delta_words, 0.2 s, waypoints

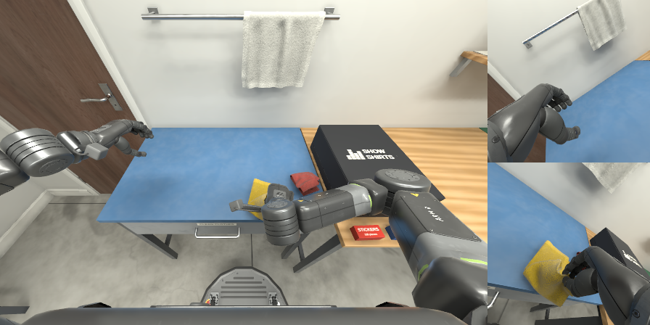R 93 506 256, 3 99 12, 25 -13 96, 0, tips 15 43 122, 22 56 126, 4 54 124, -12 49 122, -28 51 109. L -311 349 383, 24 89 38, -15 42 -89, 46, tips 15 -16 125, 21 -77 126, 4 -78 126, -12 -78 122, -28 -80 110. Base. Head 0 48. Camera 773, 0 75 66, 100 0 0

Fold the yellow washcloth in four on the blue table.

R left 3 down 10 near 11 tipaway 2 tipright 1t501511495i499489496m500498499l500500500 L down 1 tipaway 0 open 1t500500500i500500500r500500500l500500500 B500500500
